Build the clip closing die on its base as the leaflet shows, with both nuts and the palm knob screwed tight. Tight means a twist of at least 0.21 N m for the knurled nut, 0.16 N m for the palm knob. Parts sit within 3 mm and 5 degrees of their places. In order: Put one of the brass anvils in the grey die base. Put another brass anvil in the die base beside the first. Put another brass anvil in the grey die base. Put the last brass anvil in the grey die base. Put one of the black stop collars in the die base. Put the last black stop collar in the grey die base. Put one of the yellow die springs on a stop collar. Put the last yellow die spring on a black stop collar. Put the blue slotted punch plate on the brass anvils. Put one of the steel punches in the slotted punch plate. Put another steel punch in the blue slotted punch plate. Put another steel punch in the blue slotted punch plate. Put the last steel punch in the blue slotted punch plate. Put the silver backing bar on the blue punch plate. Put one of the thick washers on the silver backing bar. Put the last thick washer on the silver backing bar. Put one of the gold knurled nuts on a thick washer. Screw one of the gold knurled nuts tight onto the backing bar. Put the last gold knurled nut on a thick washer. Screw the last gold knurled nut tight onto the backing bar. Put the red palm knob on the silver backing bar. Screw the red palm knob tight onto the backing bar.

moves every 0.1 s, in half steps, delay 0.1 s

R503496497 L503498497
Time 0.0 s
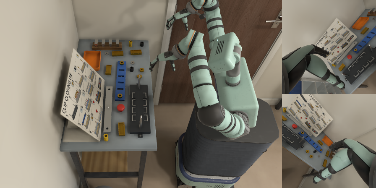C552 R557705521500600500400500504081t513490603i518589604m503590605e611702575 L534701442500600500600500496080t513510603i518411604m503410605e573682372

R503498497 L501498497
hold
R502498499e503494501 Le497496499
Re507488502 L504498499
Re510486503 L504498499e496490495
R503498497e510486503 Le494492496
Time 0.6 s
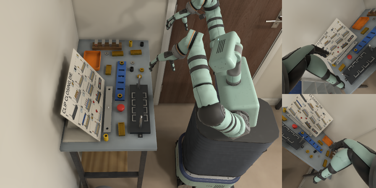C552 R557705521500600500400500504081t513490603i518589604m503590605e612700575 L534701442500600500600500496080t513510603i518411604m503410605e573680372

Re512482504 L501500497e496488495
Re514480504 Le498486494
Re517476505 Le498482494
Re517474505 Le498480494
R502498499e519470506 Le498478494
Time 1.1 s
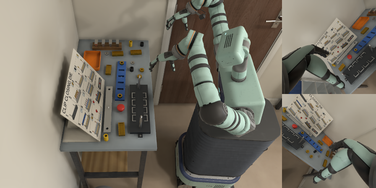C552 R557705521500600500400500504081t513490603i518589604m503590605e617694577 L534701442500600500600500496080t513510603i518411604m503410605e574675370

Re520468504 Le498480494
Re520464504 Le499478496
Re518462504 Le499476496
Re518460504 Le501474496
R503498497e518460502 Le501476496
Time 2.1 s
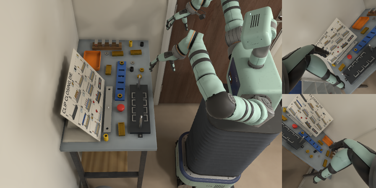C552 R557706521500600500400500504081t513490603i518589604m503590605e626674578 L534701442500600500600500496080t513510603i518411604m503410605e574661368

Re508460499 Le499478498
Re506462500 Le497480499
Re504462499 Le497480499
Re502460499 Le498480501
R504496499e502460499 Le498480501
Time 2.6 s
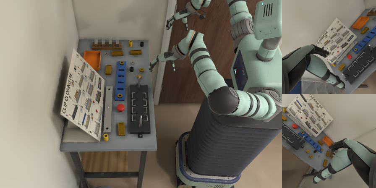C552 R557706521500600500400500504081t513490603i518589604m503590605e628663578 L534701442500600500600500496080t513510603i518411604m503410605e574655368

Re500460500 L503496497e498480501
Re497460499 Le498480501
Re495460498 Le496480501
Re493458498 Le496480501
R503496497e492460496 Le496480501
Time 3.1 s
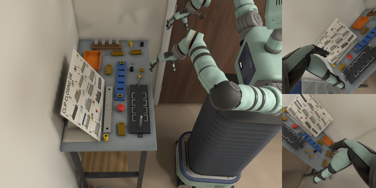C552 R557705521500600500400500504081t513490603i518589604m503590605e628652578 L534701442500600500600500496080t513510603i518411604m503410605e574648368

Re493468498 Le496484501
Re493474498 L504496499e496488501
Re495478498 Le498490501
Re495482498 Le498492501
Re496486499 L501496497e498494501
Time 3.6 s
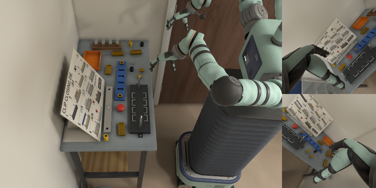C552 R558706521500600500400500504081t513490603i518589604m503590605e627645577 L534701442500600500600500496080t513510603i518411604m503410605e573645369

Le498494501
R502494499
R502494499
hold
hold
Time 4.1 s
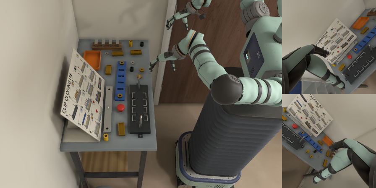C552 R557705521500600500400500504081t513490603i518589604m503590605e626643577 L534701442500600500600500496080t513510603i518411604m503410605e573644369

hold
B504501502
B515504506
B529509512
B540512517
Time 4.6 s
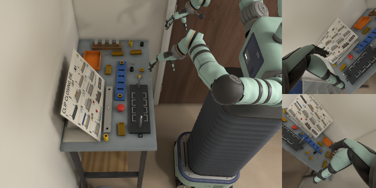C552 R552705519499600500400499502081t513490603i518589604m503590605e617643575 L531700439499600499600501498080t513510603i518411604m503410605e568644365

R480502490 B547514520
B548515521
B542513518
B530509513
B516504507
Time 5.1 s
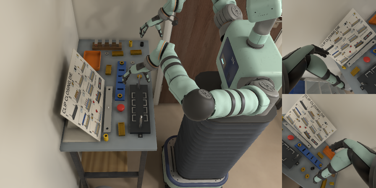C552 R519706503501600500400501495081t513490603i518589604m503590605e587644566 L503702423501600500600499505080t513510603i518411604m503410605e551644354

hold
hold
hold
hold
hold
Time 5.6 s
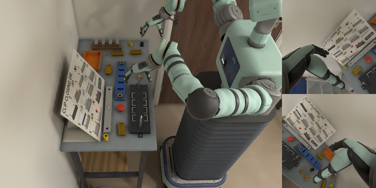C552 R523705504500600500400500495081t513490603i518589604m503590605e585643566 L507700424500600500600500505080t513510603i518411604m503410605e550644353

hold
hold
hold
hold
L506496500
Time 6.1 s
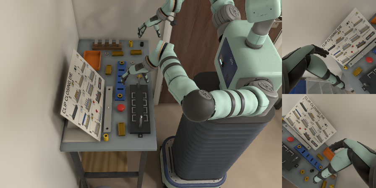C552 R521705504500600500400500495081t513490603i518589604m503590605e585644566 L505701423500600500600500505080t513510603i518411604m503410605e550644353

hold
Ri501500500
Rm501500500
Ri502500500m502500500
hold
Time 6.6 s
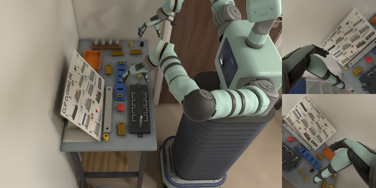C552 R521705504500600500400500495081t513490603i519589604m504590605e584643566 L505701423500600500600500505080t513510603i518411604m503410605e550644353

hold
hold
hold
R495512512500514500500t500501500i500497501m500499500
R488530526500530500500t500506501i500491501m500493500
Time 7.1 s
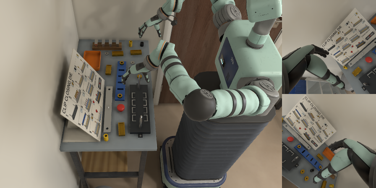C552 R521707505500600500400500499081t513490603i520588605m505589605e584644566 L505701423500600500600500505080t513510603i518411604m503410605e550644353

R483542539500536500500t500511501i500486501m500488500
R483552548500536500500t500515501i500488500m500488500
R483560556500538500500t500512500i500491500m500488500
R484564562502538500500t500504500i500496500m500495500
R485568565502538501500t500503500i500498500m500495500
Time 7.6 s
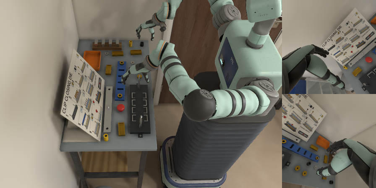C552 R515722519501600499406501534054t513506605i520572606m505573605e580648566 L505701423500600500600500505080t513510603i518411604m503410605e550644353

R485570565500538502500t500508500i500498500
R486572569500538502500t500502500i500499500m500498500
R487572571502538501500t500506500i500497500m500496500e471522493
R489572571502538500500t500498500i500500499m500499500e469524491
R488572569500538500500i500501500e469528491
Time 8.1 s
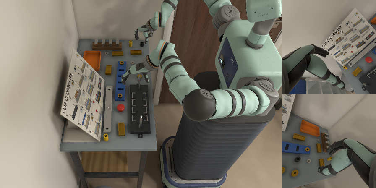C552 R511743539501600499424501565045t513511605i520569605m505569605e573655565 L505701423500600500600500505080t513510603i518411604m503410605e550644353

R486572569500538502500m500502500e464532486
R487572571502538501500m500501500
R488574569502538501500
R489574565500538502500
R488574561500538502500
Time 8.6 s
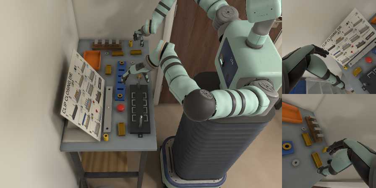C552 R508765558500600499452501588050t513508605i520571606m505570605e564666561 L505701423500600500600500505080t513510603i518411604m503410605e550644353

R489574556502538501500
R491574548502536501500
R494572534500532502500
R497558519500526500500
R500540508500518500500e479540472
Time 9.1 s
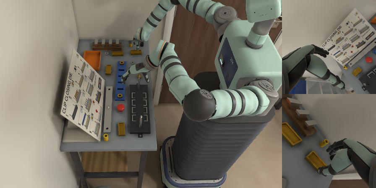C552 R505785570501600500482501598050t513508605i520571606m505570605e556683554 L505701423500600500600500505080t513510603i518411604m503410605e551644353

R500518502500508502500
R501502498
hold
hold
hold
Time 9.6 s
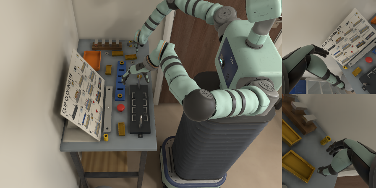C552 R505788571500600500486500599050t513508605i520571606m505570605e554685552 L505701423500600500600500505080t513510603i518411604m503410605e550644353

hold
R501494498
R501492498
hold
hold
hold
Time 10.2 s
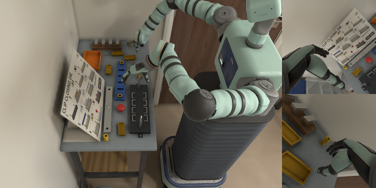C552 R505787571500600500485500599050t513508605i520571606m505570605e554684553 L505701423500600500600500505080t513510603i518411604m503410605e550644353

R494490485497498505500t500503500i500496500m500497500
R485486473494496510500t500509499m500495499
R477488467495494512500t500502500i500499500m500498500
R470492464496496516500t500507499i500496499m500496499
R472498464498498517500t500498500i500499499m500500501
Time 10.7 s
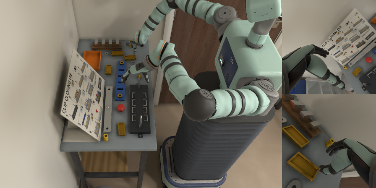C552 R499786564491600496482502598041t513514604i520567605m505567605e553684552 L505701423500600500600500505080t513510603i518411604m503410605e550644353

R479504464500498515500m500501500
R488506468501500514500i500501500
R499504471501500514500i500501501e504522501
R504500483
R502498493
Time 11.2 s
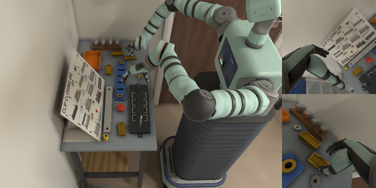C552 R496788557480598496482500598043t513512604i520567605m505567605e553687551 L505701423500600500600500505080t513510603i518411604m503410605e550644353

hold
hold
R502512500
R502528500
R502530500
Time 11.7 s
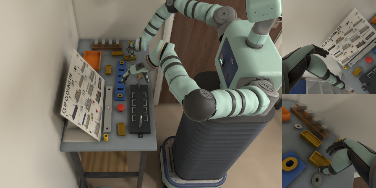C552 R496791557480598496481500598043t513512604i520567606m505568605e553690550 L505701423500600500600500505080t513510603i518411604m503410605e550644353

R504526499
R503512497
hold
R502496500
hold
Rt500503500i500497499m500498500
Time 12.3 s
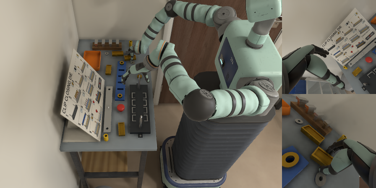C552 R496795557480598496481500598043t513512604i520567606m505567605e553694548 L505701423500600500600500505080t513510603i518411604m503410605e550644353

Rt500505500i500495499m500495500
Rt500505500i500495500
Rt500504500i500496500m500496500
Rt500499500i500496500m500496500
Ri500496500m500496500
Ri500498500m500496500
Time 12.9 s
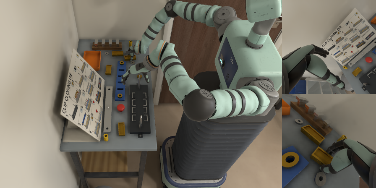C552 R496795557480598496481500598033t513515604i520560605m505561605e553694548 L505701423500600500600500505080t513510603i518411604m503410605e550644353

Rt500501500i500501500m501500500
Rt501513498i499496499m500496499
Rt502524495i499490498m500491497
Rt503529491i499486497m499487495
Ri499486496m499487495
Rt502529490i498484495m499484494
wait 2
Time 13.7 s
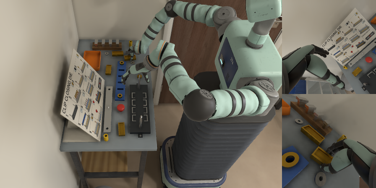C552 R496795557480598496481500598028t513518604i520559605m505559605e553694548 L505701423500600500600500505080t513510603i518411604m503410605e550644353

R501478498500498500500m499485495
R503456497500494500500
R504436493500484500500
R504418491500474500500e530448544
R504410484500468500500e536444545
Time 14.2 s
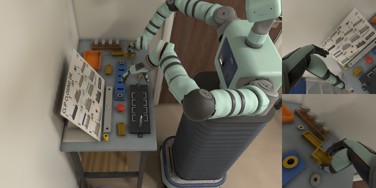C552 R496783556480598494470500595028t512518605i519558605m505559605e557684555 L505701423500600500600500505080t513510603i518411604m503410605e551644353

R505410478498464500500e532440535
R505416472498462500500e532442529
R506424466498462499500e531448523
R505428462500462498500e525454518
R506432459500462500500e526460514
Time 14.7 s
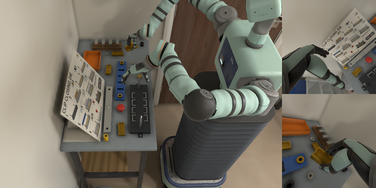C552 R497762548484598487439501580028t512518605i519558605m505558605e566669563 L505701423500600500600500505080t513510603i518411604m503410605e551644353

R507436455498462500500
R507438453498462499500
R506440451500462498500
R506444449500462498500
R507446447498462499500
